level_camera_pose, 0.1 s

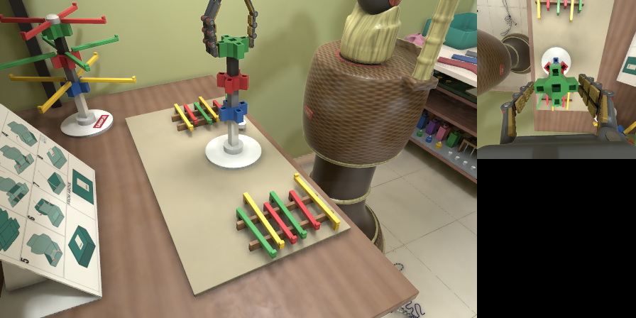R -16 287 820, 0 100 -1, -86 0 -50, 98. Base. Camera 634, 0 62 78, 100 0 0
R496572455500600499414500450098 B500500500

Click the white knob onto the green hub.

R496568455
